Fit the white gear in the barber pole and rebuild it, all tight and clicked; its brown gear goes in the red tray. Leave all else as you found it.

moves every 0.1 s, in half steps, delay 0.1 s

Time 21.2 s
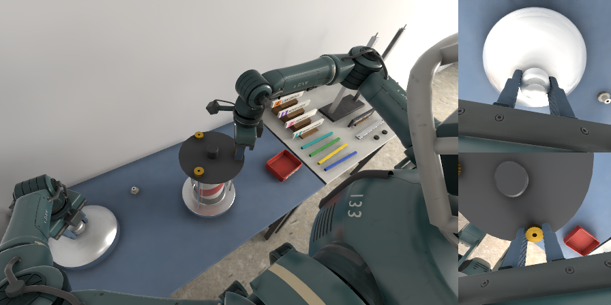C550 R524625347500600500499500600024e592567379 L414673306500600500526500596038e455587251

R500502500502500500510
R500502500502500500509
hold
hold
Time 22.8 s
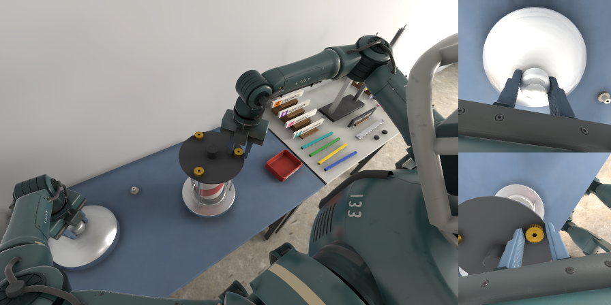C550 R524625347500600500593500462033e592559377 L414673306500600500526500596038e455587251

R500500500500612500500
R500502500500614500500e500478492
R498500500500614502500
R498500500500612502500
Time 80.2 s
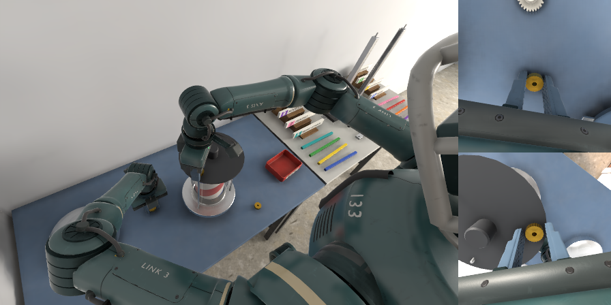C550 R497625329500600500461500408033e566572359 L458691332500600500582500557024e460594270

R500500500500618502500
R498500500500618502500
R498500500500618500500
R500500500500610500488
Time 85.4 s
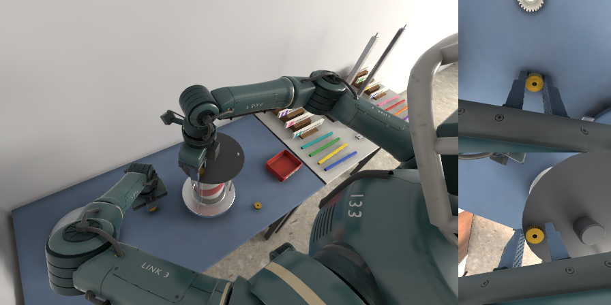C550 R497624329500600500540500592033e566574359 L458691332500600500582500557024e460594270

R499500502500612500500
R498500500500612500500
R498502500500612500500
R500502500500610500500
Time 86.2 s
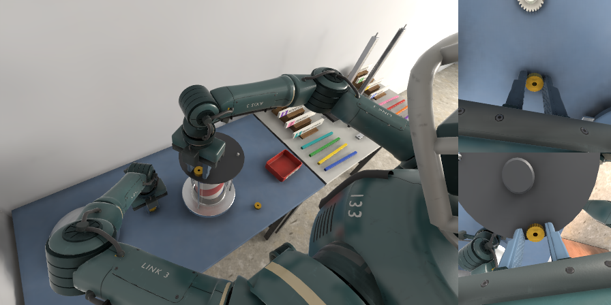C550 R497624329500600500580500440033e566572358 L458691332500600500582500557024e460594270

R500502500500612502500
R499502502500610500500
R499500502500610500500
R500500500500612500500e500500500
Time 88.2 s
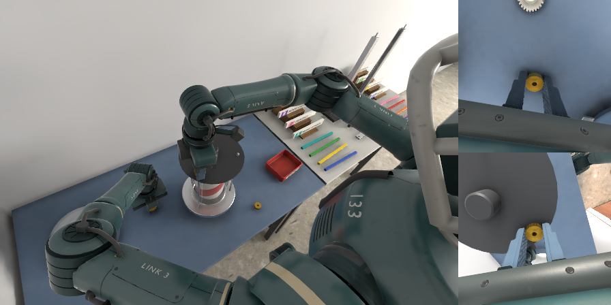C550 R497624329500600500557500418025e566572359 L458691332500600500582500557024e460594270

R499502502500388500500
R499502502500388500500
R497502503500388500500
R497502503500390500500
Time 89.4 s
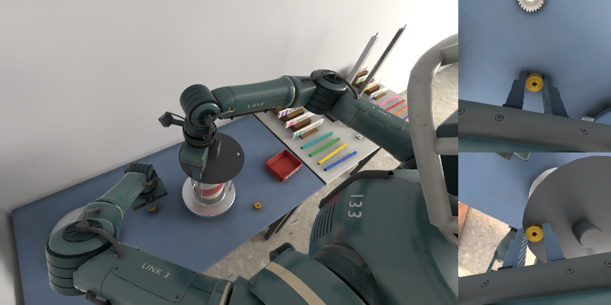C550 R498624329501600500500500600025e566574359 L458691332500600500582500557024e460594270

R494498501500480502500
hold
hold
L498502500
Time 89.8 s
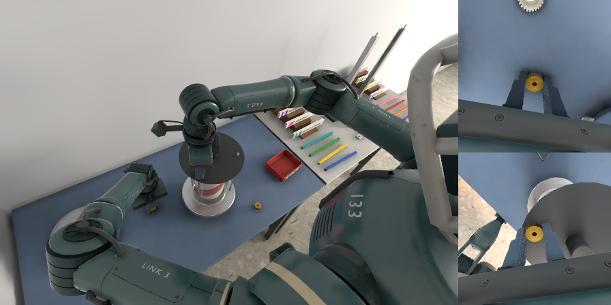C550 R498623329501600500482500598025e566573359 L458691332500600500582500557024e460594270

hold
hold
L500502500
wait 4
R496480499 L500500500500500500516
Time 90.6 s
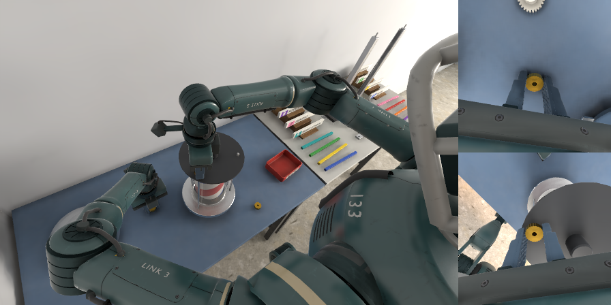C550 R498623329501600500482500598025e566573359 L458691332500600500582500557024e460594270

R499464502500504502500
R521458511500512502500 L498500500
R549462525500522500500 L500496500
R573474540500526500500 L502474500
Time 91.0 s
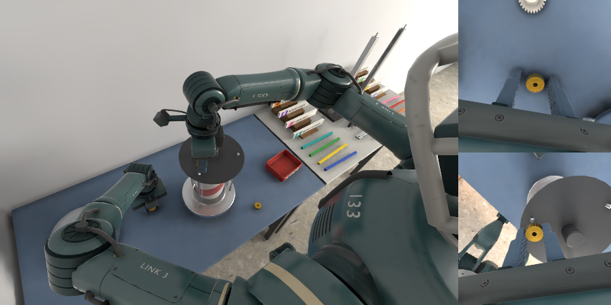C550 R502615332500600501491499600025e570569363 L458691332500600500582500557040e460594270

R590490549500528500500 L502448500500500500508
R596500551500528498500 L501422498
R599506553498528499500 L502404500
R596514551498528499500 L500396500
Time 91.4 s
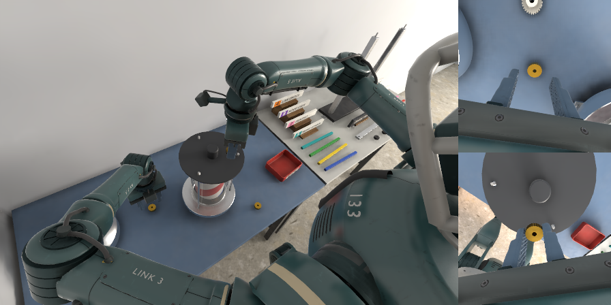C550 R523614343499600500512500599025e589570378 L458675332500600500582500557048e457586265

R594524550500528498500 L502394500
R589540547500530498500 L503396497
R582558544500534500500 L507396496e498448482
R569574539502534500500 L513398495
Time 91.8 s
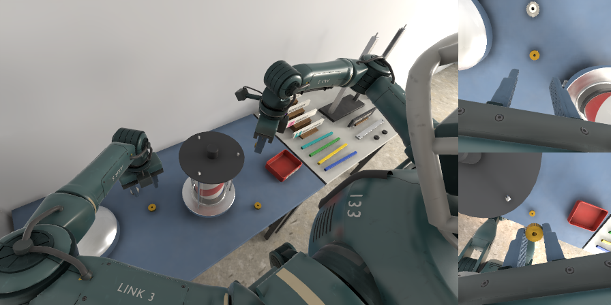C550 R543623353499600500535500594025e610575386 L459652332500600500582500557048e456575260

R554588530500534498500 L521400493
R540598521500532498500 L532404488
R526604516500530500500 L546412485
R515606511500528502500 L565430481
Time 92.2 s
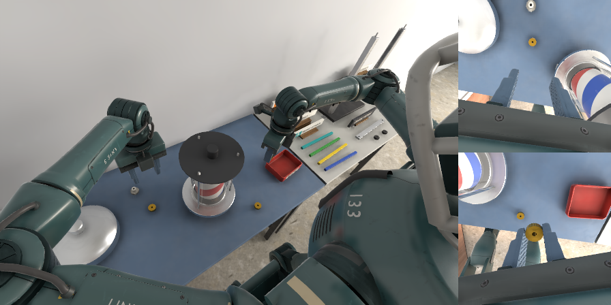C550 R552644358500600500556500583025e621586387 L466630329500600500582500557048e456566255

R508608506500528500500 L579448477
R503610503502526500500 L590460489e508470508
R498610500502524501500 L594464507
R498608500500526502500 L590466532
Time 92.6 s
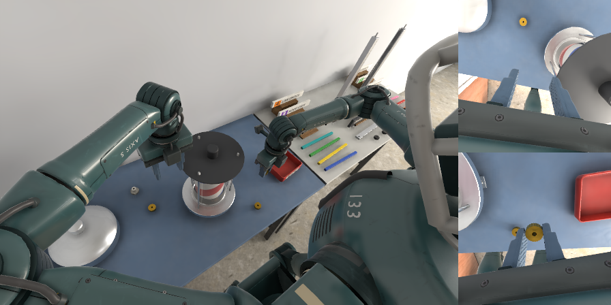C550 R553669359500600500572500569025e621599385 L485620327499600500582501557048e458560257

R500604500500524500500 L582468553
R500590502500518500500 L571472567501500498500
R500568502500512502500 L560478572e537478580
R500542500500506502500 L546492557
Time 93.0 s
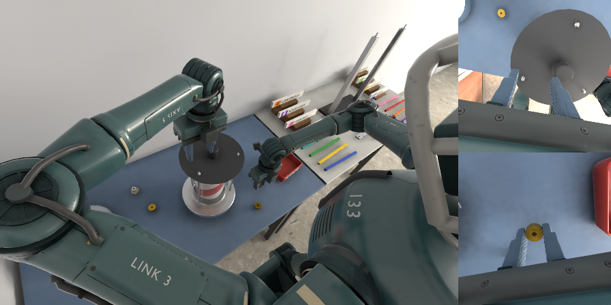C550 R553688359500600500581500558025e620609382 L501614341500600500582500558048e465555275

R500524500 L532504540
R500510500 L515506519
R500506500
hold
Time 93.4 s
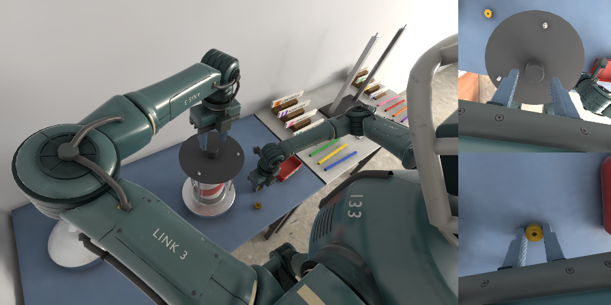C550 R553691359500600500582500557025e620610381 L505614346500600500582500558048e468555281

hold
L500518500
L500536500
L498542500
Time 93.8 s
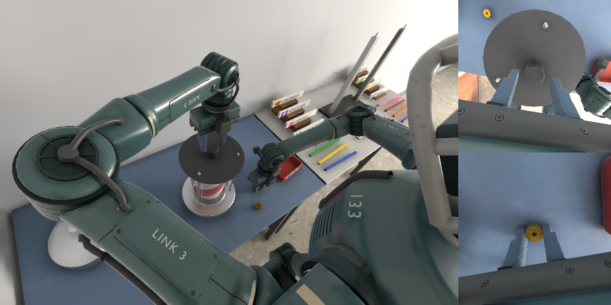C550 R553691359500600500582500557025e620610381 L505618346500600500582500558048e467556281

L498538500
L500528500
L500518500
L500510502
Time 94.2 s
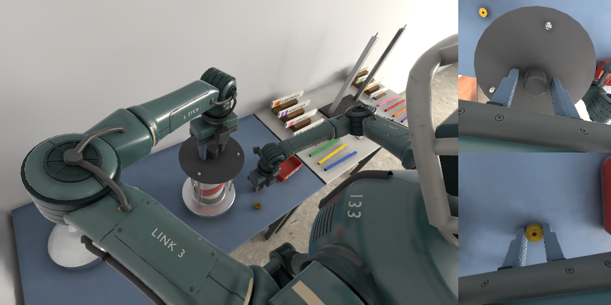C550 R553691359500600500582500557025e620610381 L505625345500600500582500557048e467559281

L499504502
hold
L498500500500500500475
hold
L500500500
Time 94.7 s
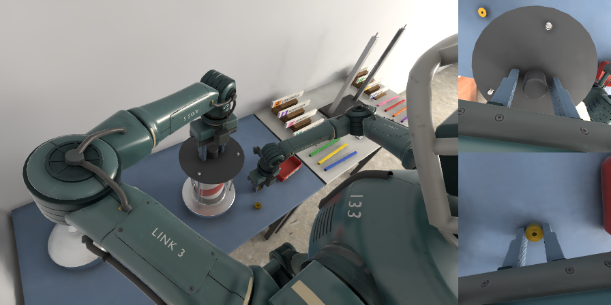C550 R553691359500600500582500557025e620610381 L505625346500600500582500557039e467560282

hold
hold
hold
hold
L500500500500500500490
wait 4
R500500500
hold
hold
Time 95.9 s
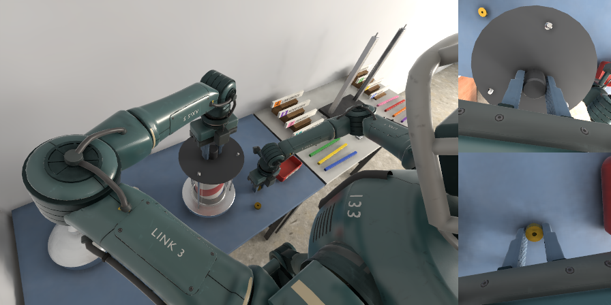C550 R553691359500600500582500558025e620610382 L505625345500600500582500557031e467560281

hold
R500500500500500500515 L498484500
L498464500
R500500500 L496442493
R500496500 L490430482
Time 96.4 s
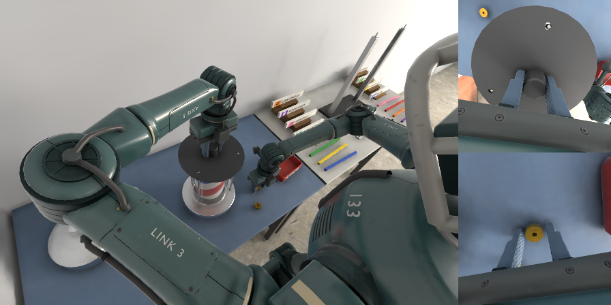C550 R553691359500600500582500558040e620610382 L505620345500600500582500557031e467557280

R500476500 L473440457
R500450498500500500540 L455460432
R500424498500500500540 L445484416e468500409
R500406498500500500539 L444498412e471508404
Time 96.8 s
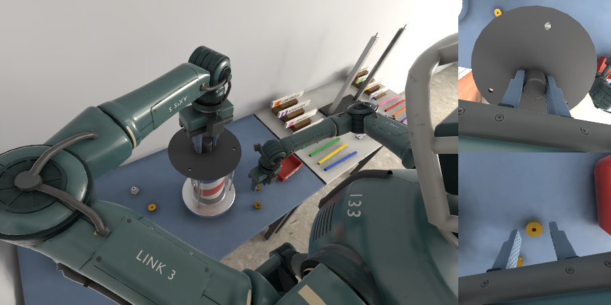C550 R553683359500600500582500558053e621605383 L498609334500600501582499557031e461555265

R500398498 L445510414498500500500e475520403
R500396498 L443520415e481526404
R499396496 L446532418
R497398495 L449542422
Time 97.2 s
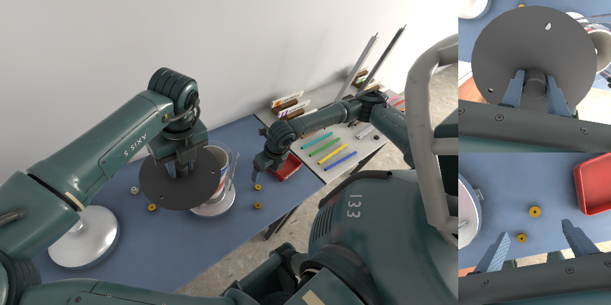C550 R553660358499600500582500558088e622595386 L485612315500600500582500557031e457560243

R491400490 L455558430
R486400483 L462572441
R477406473 L468584452
R468414460 L475590463
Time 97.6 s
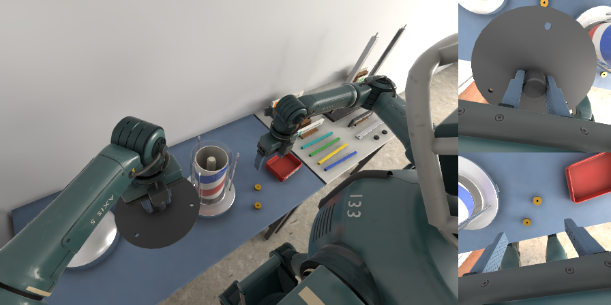C550 R551638356500600500582500557088e617585387 L476626301501600500582499557031e457571227

R455434447 L482596475
R442456438 L490600486
R427470441 L494600493500500502500e497516513
R415474454 L497600497
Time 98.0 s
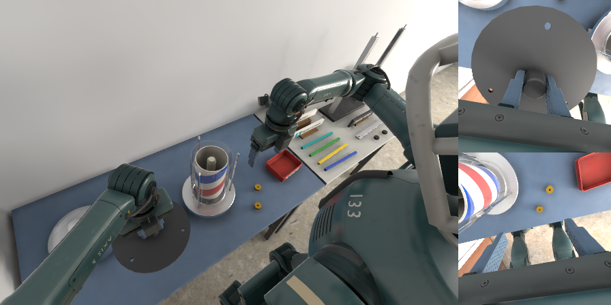C550 R539625344500600501582500557088e599578383 L473649296501600500582500557031e457577225

R407478479498500500500 L498600500
R402480503 L500602502
R404482521 L500600502
R412486529 L500596500
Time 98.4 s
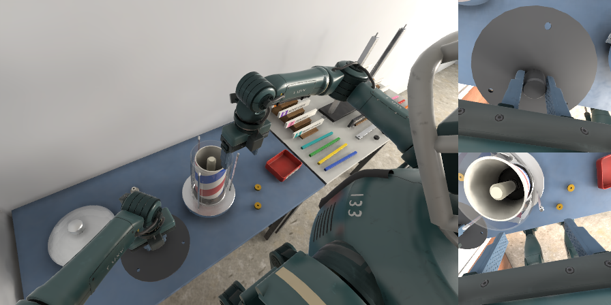C550 R518620341501600500582500557088e582575374 L472671296500600500582500557031e456583232

R431498529 L500578500500500500500e497524538
R454508521 L500556502e498516533
R478508513 L500534502
R493504506 L500520500
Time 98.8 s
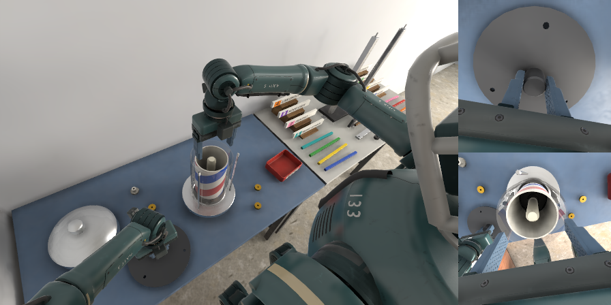C550 R505620345500600500582500557088e575574369 L472687296500600500582500557031e455587238

L500516498
hold
hold
hold
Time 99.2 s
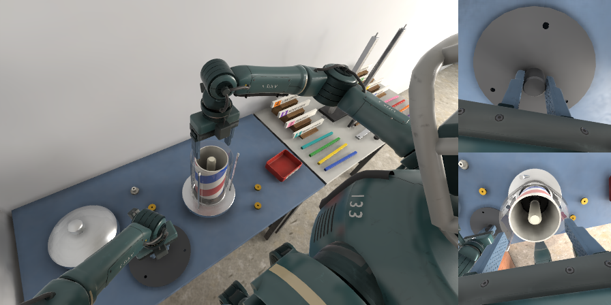C550 R505620346500600500582500557088e575574369 L472687296500600500582500557031e455587238

R499516502 L500510498
R497532505 L500506498500500500517
R497536505
R499530502
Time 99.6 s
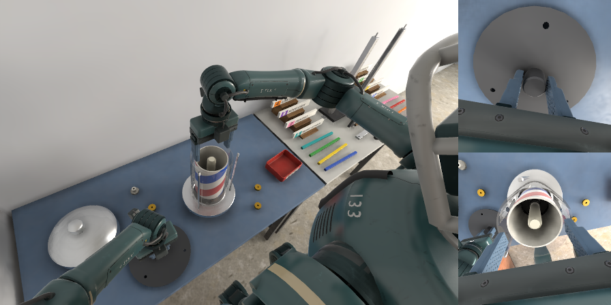C550 R505625346500600500582500557088e576577369 L472688296500600500582500557043e455587238

R500522500
R502516500500500500518 L500494500
L500478500
R500504500500498500500 L500460500
